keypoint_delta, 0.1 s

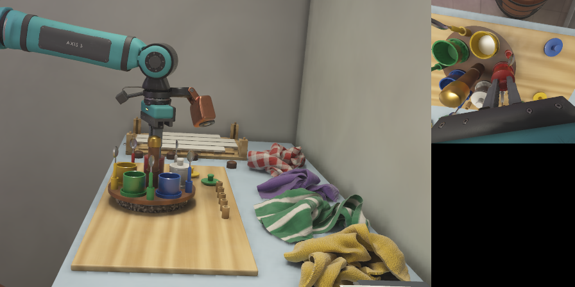R -130 309 1245, 0 100 0, -42 0 91, 17. Camera 428, 1 22 98, 100 -7 0

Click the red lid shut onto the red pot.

R499506500494501515508501485
